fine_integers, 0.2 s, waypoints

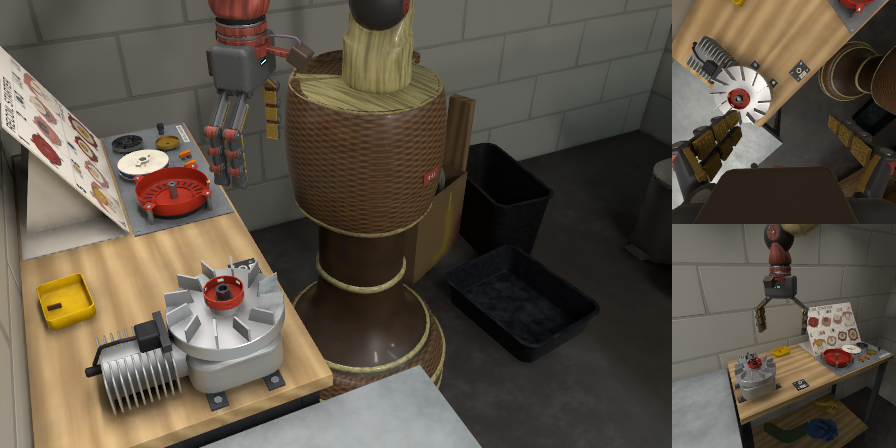R 245 -589 274, 0 0 -100, -37 93 0, 132. Base. Camera 831 -1110 718, -52 62 -58, 77 64 0
24514,-58944,27449,-5842,30835,16,13152,0,0,0

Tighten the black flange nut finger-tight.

24348,-58714,27644,-6414,30787,117,13154,-4,0,0
